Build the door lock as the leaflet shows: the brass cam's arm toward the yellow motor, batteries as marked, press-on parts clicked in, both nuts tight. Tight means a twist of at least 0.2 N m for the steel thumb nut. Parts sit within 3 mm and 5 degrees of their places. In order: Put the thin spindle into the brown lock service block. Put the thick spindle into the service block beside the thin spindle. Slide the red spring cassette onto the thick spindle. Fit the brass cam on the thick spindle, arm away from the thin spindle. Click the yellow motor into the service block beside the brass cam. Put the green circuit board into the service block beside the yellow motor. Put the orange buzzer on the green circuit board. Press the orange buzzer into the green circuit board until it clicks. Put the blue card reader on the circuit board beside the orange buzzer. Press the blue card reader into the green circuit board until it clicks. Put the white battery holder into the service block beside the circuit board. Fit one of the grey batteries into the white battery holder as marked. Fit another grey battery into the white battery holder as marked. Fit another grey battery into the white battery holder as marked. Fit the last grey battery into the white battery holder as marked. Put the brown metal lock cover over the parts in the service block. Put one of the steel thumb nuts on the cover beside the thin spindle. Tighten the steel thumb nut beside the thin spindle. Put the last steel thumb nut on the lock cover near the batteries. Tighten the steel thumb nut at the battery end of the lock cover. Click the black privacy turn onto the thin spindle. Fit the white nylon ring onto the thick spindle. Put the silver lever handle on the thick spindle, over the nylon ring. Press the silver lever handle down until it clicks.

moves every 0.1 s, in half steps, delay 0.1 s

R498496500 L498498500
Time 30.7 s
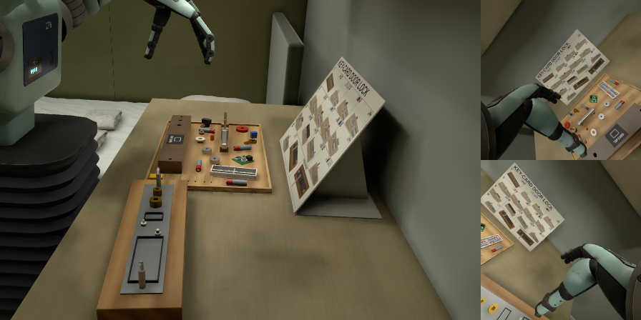C525 R479541433500600500600500500081t513490603i518589604m503590605e419519372 L465544528500600500400500500080t513510603i518411604m503410605e435508603

B499504501
B498513505
R495496507 B496526509
L495498515 B494538513
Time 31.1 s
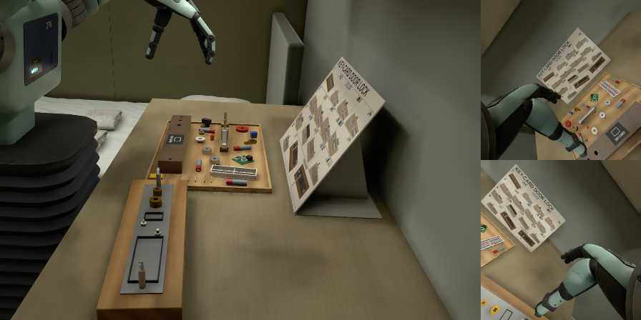C525 R479542438500600501600500501081t513490603i518589604m503590605e420519378 L464544533500600501400500498080t513510603i518411604m503410605e433508610

B493548516
B491555518
B490559520
B490561521
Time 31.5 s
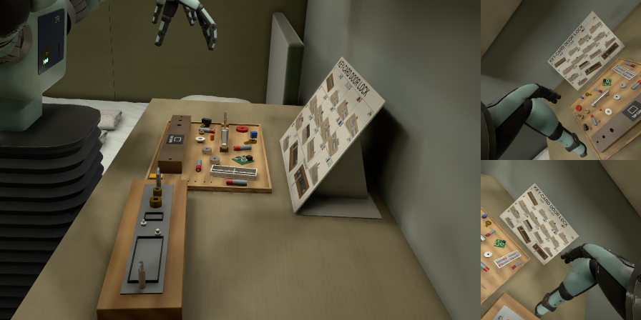C525 R478541471500600500600500507081t513490603i518589604m503590605e422519405 L457544565500600500400500493080t513510603i518411604m503410605e422508637

B491558520
B491554518
B492547516
B494537513
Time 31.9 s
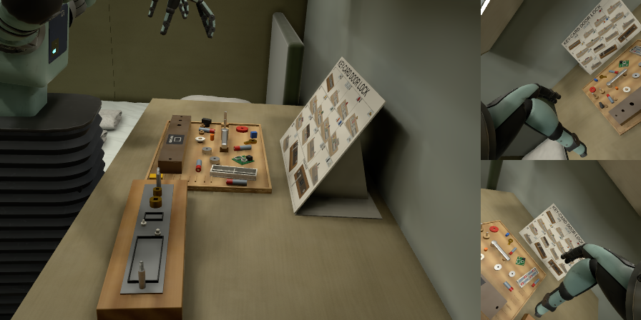C525 R475541501500600500599500512081t513490603i518589604m503590605e423519432 L449544594500600499401500487080t513510603i518411604m503410605e410508663

B496525509
B498512504
hold
hold
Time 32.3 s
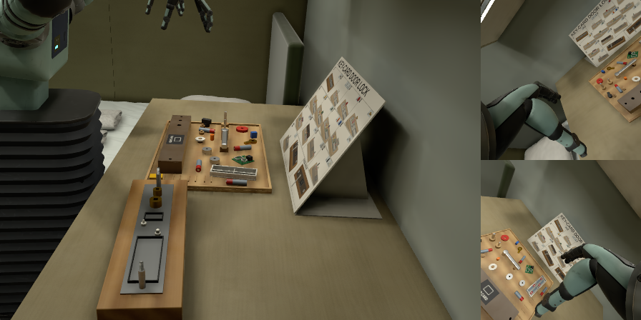C525 R474541510500600500599500514081t513490603i518589604m503590605e422519439 L446544602500600500401500486080t513510603i518411604m503410605e407508670

hold
hold
hold
hold
